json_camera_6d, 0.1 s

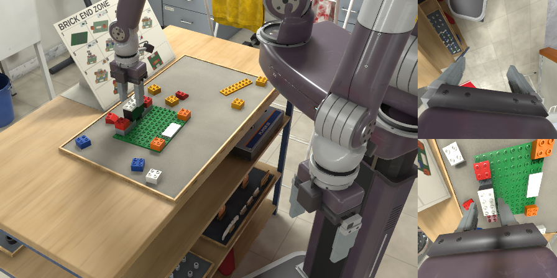R -229 -119 1327, -2 78 62, 90 28 -33, 46. L 178 149 733, -1 78 62, 49 55 -68, 94. Base. Camera 832, 1 -78 -62
{"right": {"position": [-0.229, -0.119, 1.327], "rotation": [0.430, -0.558, 0.710, 0.903, 0.279, -0.328], "gripper": 0.046}, "left": {"position": [0.178, 0.149, 0.733], "rotation": [0.872, -0.299, 0.388, 0.490, 0.549, -0.677], "gripper": 0.094}, "base": [0.000, 0.000, 0.000]}

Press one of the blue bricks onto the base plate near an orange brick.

{"right": {"position": [-0.248, -0.120, 1.304], "rotation": [0.477, -0.546, 0.689, 0.879, 0.301, -0.369], "gripper": 0.046}, "left": {"position": [0.178, 0.149, 0.733], "rotation": [0.872, -0.299, 0.389, 0.490, 0.549, -0.677], "gripper": 0.094}, "base": [0.000, 0.000, 0.000]}
